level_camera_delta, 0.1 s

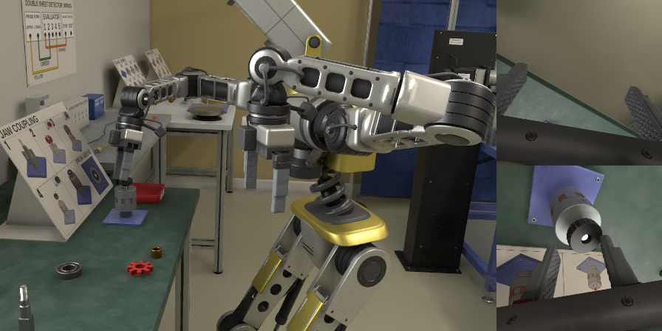R -317 412 1290, -12 94 -33, 51 -22 -83, 46. L 38 278 811, 0 100 0, 36 0 -93, 110. Base. Camera 1322, 1 28 96, 100 -5 0

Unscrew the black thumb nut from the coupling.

R502495502507512497499 L500500500 B500500500
